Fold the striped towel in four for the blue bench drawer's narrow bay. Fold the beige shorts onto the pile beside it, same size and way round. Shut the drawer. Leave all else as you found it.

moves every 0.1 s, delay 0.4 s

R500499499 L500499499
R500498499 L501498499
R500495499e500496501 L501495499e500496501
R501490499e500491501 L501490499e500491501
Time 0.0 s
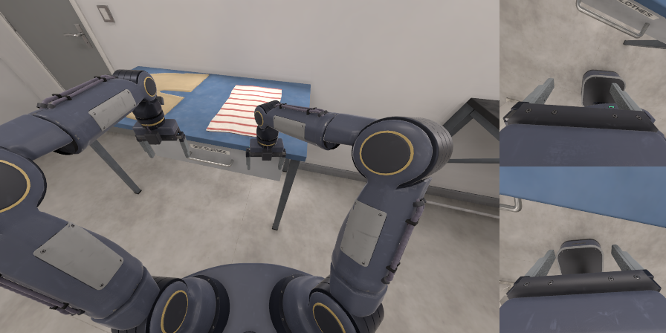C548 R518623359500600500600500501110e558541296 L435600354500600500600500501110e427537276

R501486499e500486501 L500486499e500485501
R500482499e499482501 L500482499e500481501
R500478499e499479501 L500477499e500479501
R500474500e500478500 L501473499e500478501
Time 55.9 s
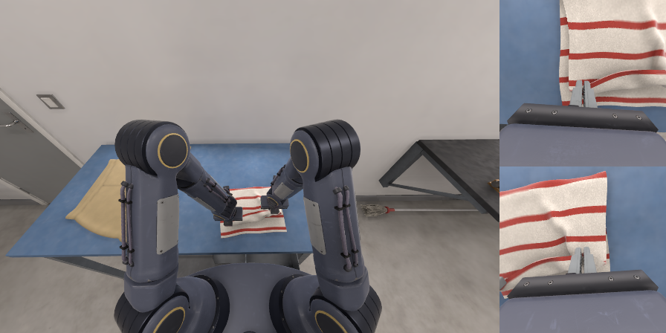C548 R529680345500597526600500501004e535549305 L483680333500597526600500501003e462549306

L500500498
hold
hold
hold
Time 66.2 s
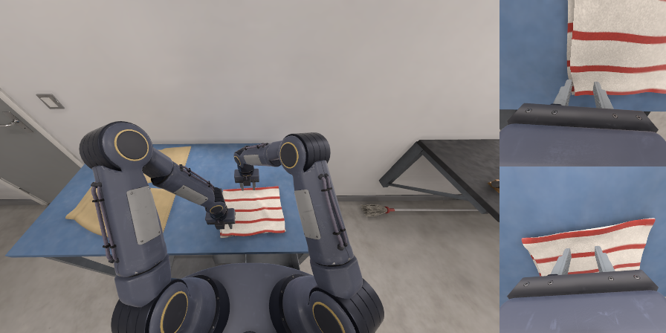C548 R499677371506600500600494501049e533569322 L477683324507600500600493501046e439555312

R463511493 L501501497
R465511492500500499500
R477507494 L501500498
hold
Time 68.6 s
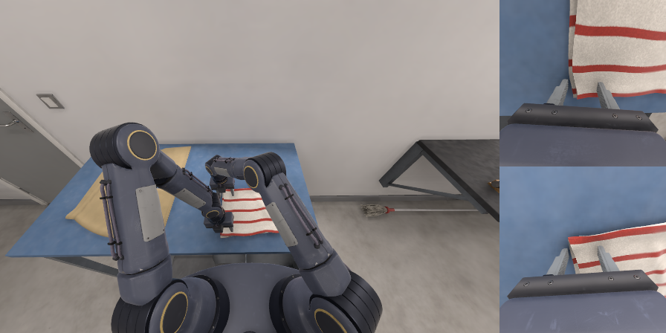C548 R474688369510600500600490501056e514585322 L475688323510599500599490501056e442557315

R502502499500500499495 L501502499499500500493
R503502499500500499489 L502502499499500500490
R504502499e503503503 L503502499500500499500
R506502499500500498484 L505502499500500498490
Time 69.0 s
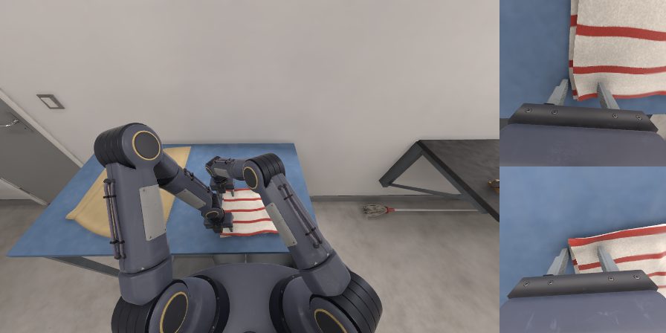C548 R474689369510600500600490501056e513586323 L475689323510599501599490501056e442558316

R507502499 L506502499500500498490
R504502499500499498493 L505502499500500498490
R505502499500500498500 L506502499500500498500
R504502498500500498495 L507502499500500497490
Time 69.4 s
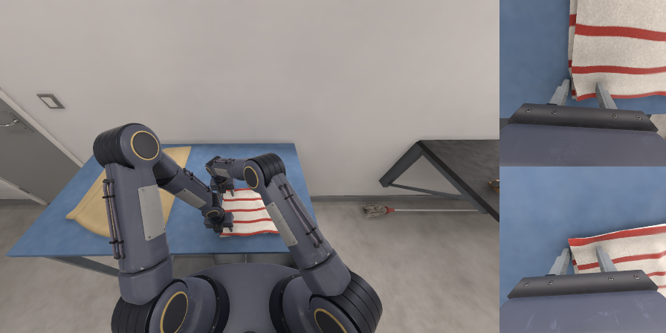C548 R475689369512599500599488501040e514586323 L476689323511599500599489501046e441558316

R505502499500500497500 L506502499500500496490
R505502499500500497495 L505502499500500496490
R506502499500500496500 L505502499500500496490
R506502499500500496493 L506502499500500495490
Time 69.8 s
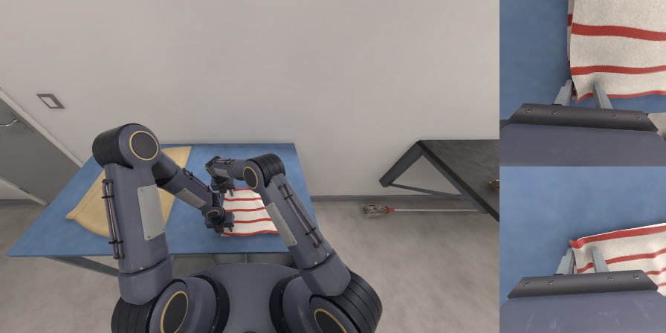C548 R476689369514599500599486501028e513586323 L477689324513599500599487501036e441558316

R506502498500500495500 L507502499500500494490
R505502498500500495493 L506502499500500494490
R505502498500500495500 L506502499500500494490
R505502499500500496493 L508502498500500495490
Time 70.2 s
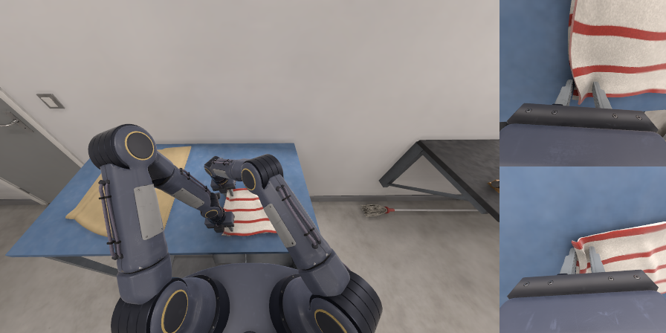C548 R478689369519598500598481501018e512587322 L479689324519598500598481501027e438559316

R506501499500500498493 L508503498500500497490
R506502499500500499494 L506502499500500498490
R504503499500500500494 L504502499500500499490
R502504499500500500495 L503502499500500499490
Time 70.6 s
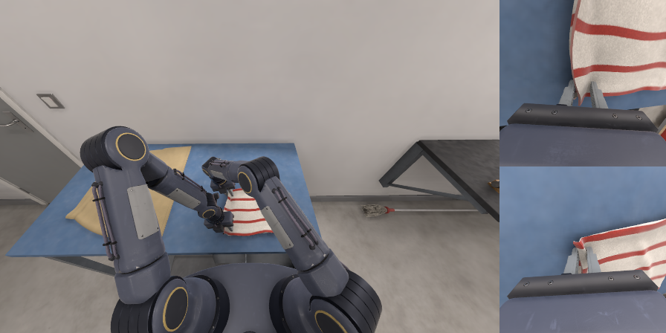C548 R479689369525597500597475501012e510589321 L480689324525597500597475501020e434561316

R502504499500500500495
L500502499500500500495
L500502499500500500495
hold
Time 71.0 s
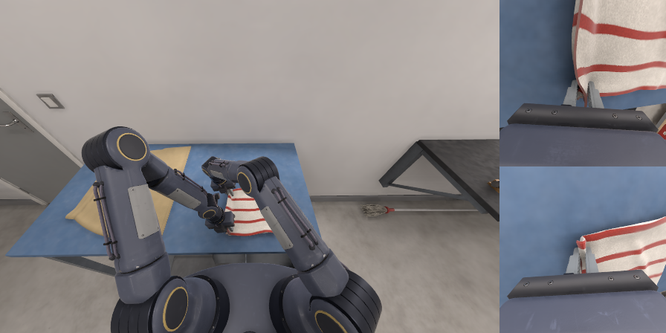C548 R480688369526597500597474501008e509588321 L481689324526596501596474501011e434561317

hold
R504498499 L501496499
R506492499 L504490498
R508488499 L506486498
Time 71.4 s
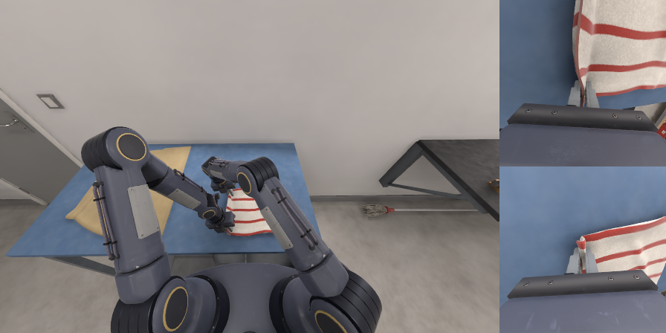C548 R480688369526596500596474501008e509589321 L481689324527596501596473501008e433561316

R509484499 L508484498
R510483499 L509484499
R510484499 L510485499500500501500
R512484500500500502500 L511485499500500502500
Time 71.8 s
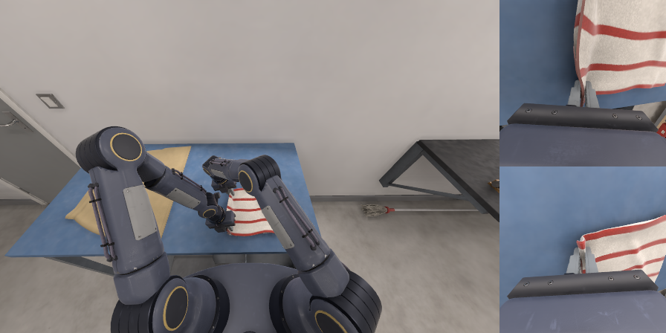C548 R481686369526597500597474501008e511585321 L482685323526596501596474501008e432559314

R513483500500500503500 L513484500500500503500
R515483500500500504500 L515484500500500503500
R516484500500500504500 L517484500500500504500
R517485501500500504500 L517485501500500504500e510496500
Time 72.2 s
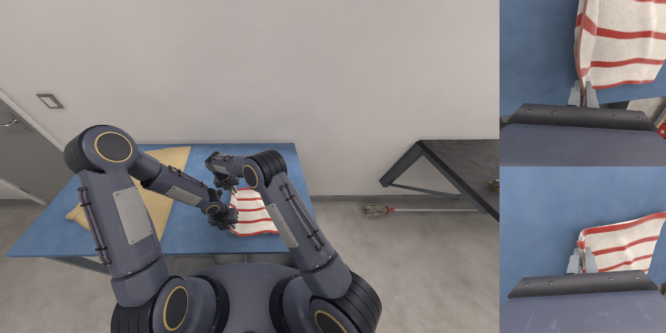C548 R486679369525597501597475501008e515579320 L486679323525597501597475501008e432556310

R517487501500500504500 L518487501500500504500
R517488501500500507500 L518489501500500506500
R519490500500500509500 L518490500500500508500
R520490501500500510500 L520491500500500510500
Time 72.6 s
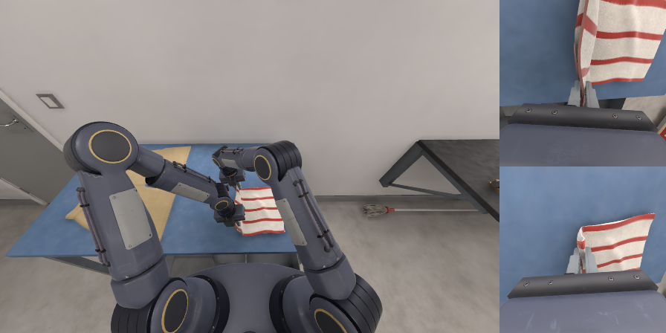C548 R492673369520598500598480501008e522571319 L492672324519598501598481501008e436553309

R520492501500500510500 L520492500500500510500
R519494501500500509500 L519494500500500510500
R518496500500500509500 L518496501500500510500
R517499500499500510500 L517500500500500510500
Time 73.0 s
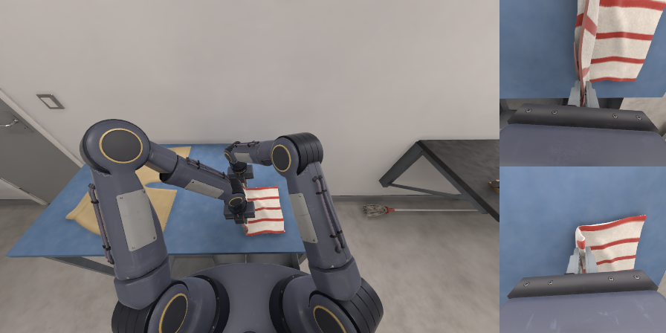C548 R499669370509600501600491501008e534564319 L500668324509600501600491501008e445551309

R517502501500501511500 L516503500500500510500
R516505501500501511500 L516506500500501511500
R515507500500500510500 L515508500500500511500
R514509500500500511500 L514509500500500511500
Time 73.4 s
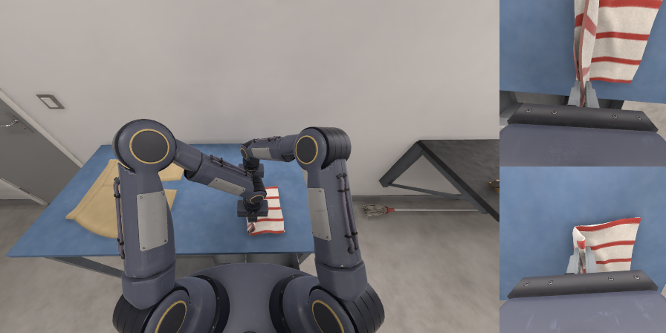C548 R507667370495600500600505501008e546561319 L507667325495600500600505501008e457553311

R513509501500500511500 L513509501500500510500
R512510501500500510500 L512510501500500510500
R511510501500500510500 L511510500500500510500e527520505
R510510500500500510500 L510510500500500510500
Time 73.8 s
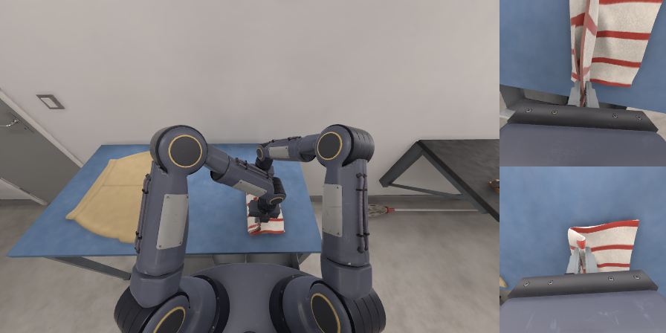C548 R513670371480598500598520501008e559562321 L514670325479598500598521501008e471558314

R510510500500500510500 L510510500500500509500
R509509500500500510500 L509510500500500509500
R509509500500500509500 L508510500500500510500
R508509500500500508500 L507509500500500509500
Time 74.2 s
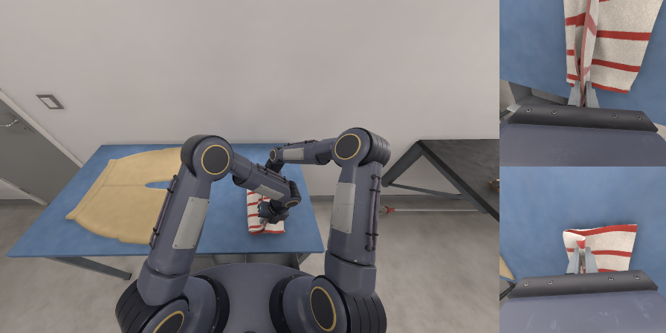C548 R518674372466594500594534501008e571567322 L519674326466594500594534501008e483565315

R507508500500500507500 L507507500500500507500
R506507500500500507500 L506507500500500506500
R505506500500500507500 L505507499500501506500
R505506499500500507500 L505506499500501507500
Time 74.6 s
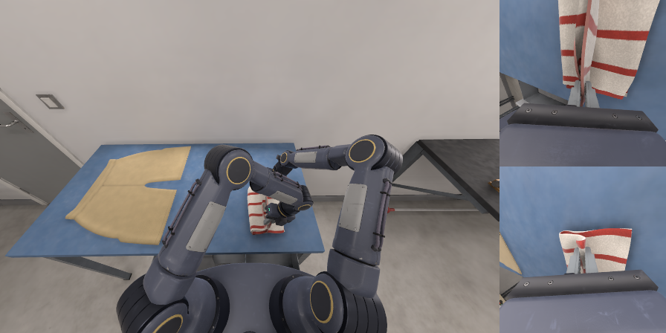C548 R522679372454589500589546501008e581574323 L523678326453588499588547501008e494573315

R504505499500500506500 L504505499501500506500
L502503499
R500500500 L500501499500500501500
L499499499500500501500
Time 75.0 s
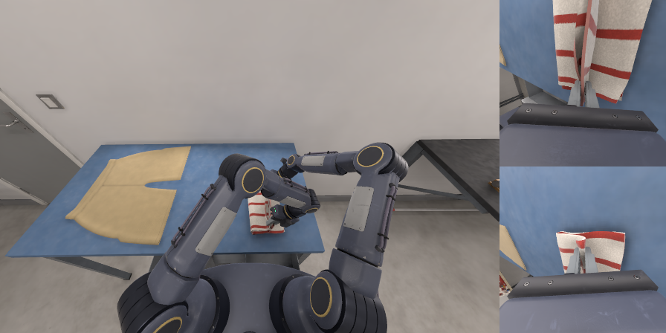C548 R525682372444583500583556501008e589580323 L526682327445583499583555500008e500580314

hold
hold
hold
hold
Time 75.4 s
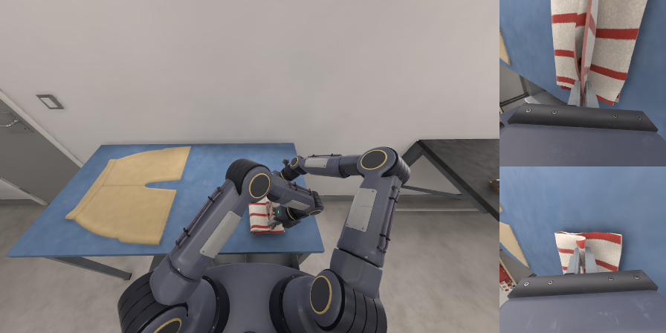C548 R525682372443582499582557501008e591583323 L526682327443582500582557501008e503582313

R498499499 L498500499
L498500500
L498499500
hold
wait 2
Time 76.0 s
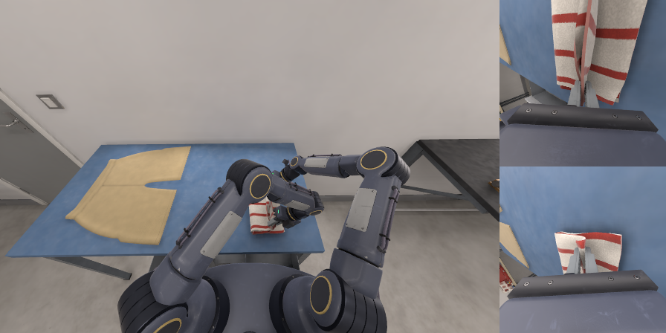C548 R525682372443582499582557501008e590582323 L526682327443582500582557501008e503582313

hold
R503501498500500501500 L503501498500500501500
R508502497500500502500 L507502497
R511502497 L509502497500500502500
R509500498500500502500 L508501498500500502500
R506499499500500502500 L506500498500500502500
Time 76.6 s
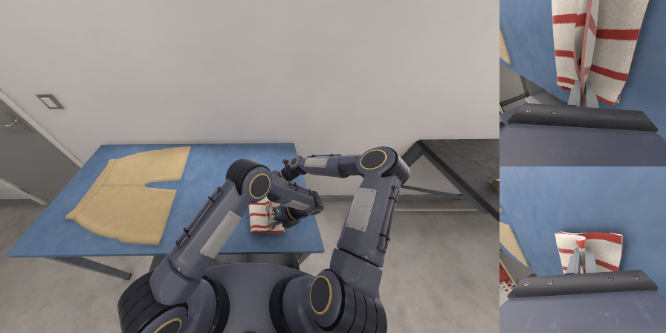C548 R526683372443582499582557501008e591583323 L526682327442582500582558501008e503582313

R505500498500501502500 L505500498500500502500
R503500498500500502500 L503500498500500502500
R502499499500500502520 L501500499500500502520
L500499499
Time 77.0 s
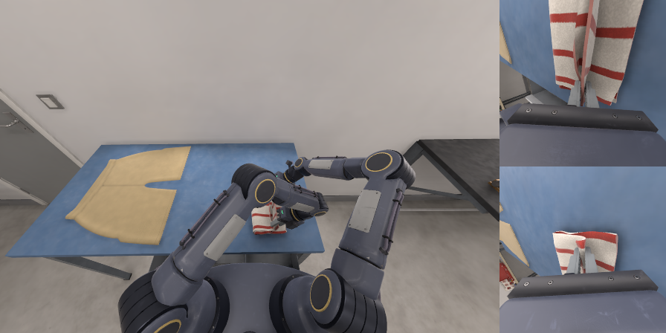C548 R530683372440580499580560501008e595584321 L530683326440580499580560501008e507586312

hold
R499498499 L499498499
hold
hold
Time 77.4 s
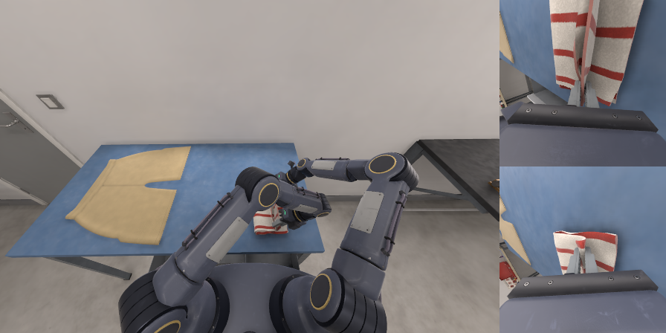C548 R531683372439579499579561501008e597586321 L531683326439579499579561501008e508587311

L499499499
R499498498 L500498499
R500498499
R504497499500500499500 L504498499500500499500
R508497499500500498500 L508497499500500498500
R514496499500500497500 L514496499500500497500
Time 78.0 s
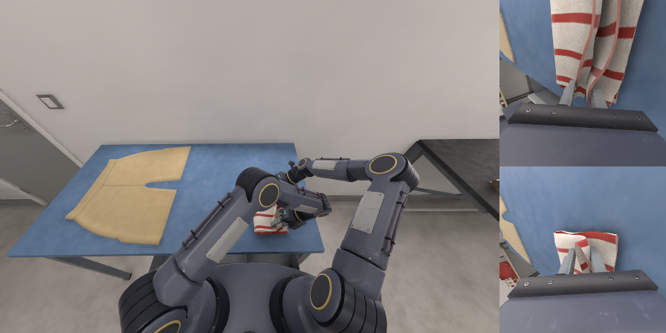C548 R531683371438579499579562501028e597585320 L531683326438579499579562501028e508587311

R518495499500500497500 L517496499
R520494500 L520495499501500497500
R520494499500500498500 L520494499
R516493499500500497500 L516493499500500497500
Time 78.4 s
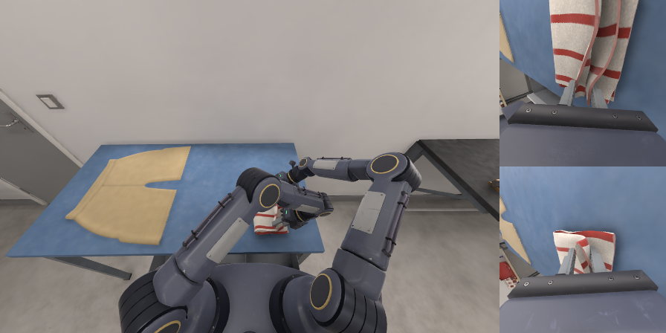C548 R533682371440580499580560501028e597584319 L534682326440580499580560501028e509588310

R512492499500500496500 L512492499500500497500
R507492500500500494500 L507491500500500494500
R505491500500500491500 L504491499500500491500
R503490499501500490500 L502490499500500489500e483482509
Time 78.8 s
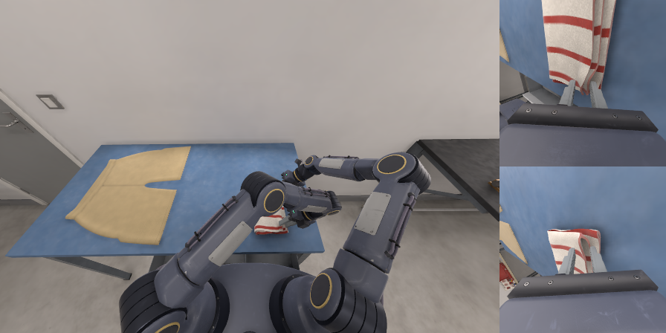C548 R542680371442582499582558501028e599581316 L542680326442582500582558501028e512590307

R502488499501500490500 L503488499500500489500
R503486499500500489500 L503487499500500490500
R503485499500500489500 L503485499501500490500
R502483499500500489500 L502484499501500489500
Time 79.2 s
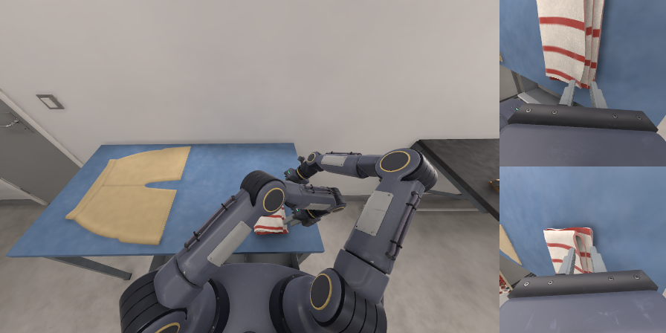C548 R545677372451587499587549501028e595574316 L545677326451587499587549501028e508584309

R502482499500500489500 L503482500500500489500
R502481499500500489500e485484496 L502481499500500489500
R502482499500500490500 L502482499500500490500
R501487499 L501487499500500494500
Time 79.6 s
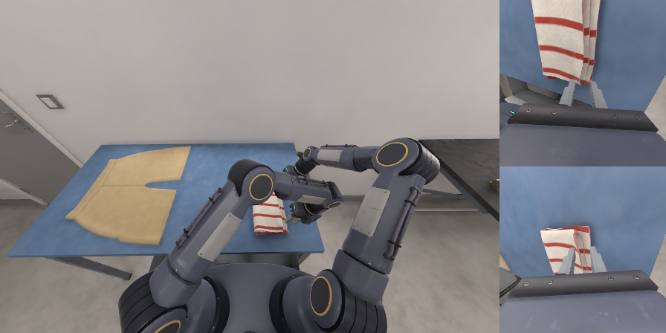C548 R547671372464593500593536501028e587566314 L547671326464593500593536501028e501575311

hold
R500499499500500499500
hold
hold
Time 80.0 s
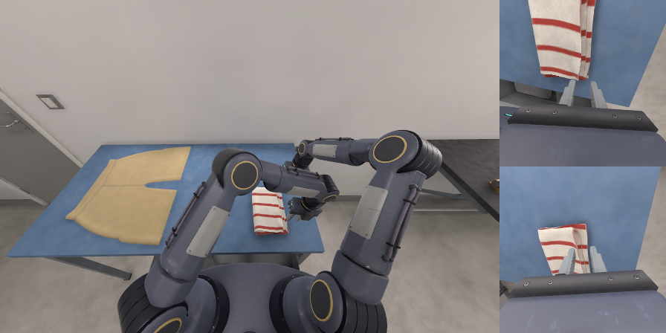C548 R548664372478598500598522501028e582560312 L548664326479598500598521501028e494569311

hold
hold
R498499499500502500500 L493499500500500499500
R496498500500505500503 L488499500
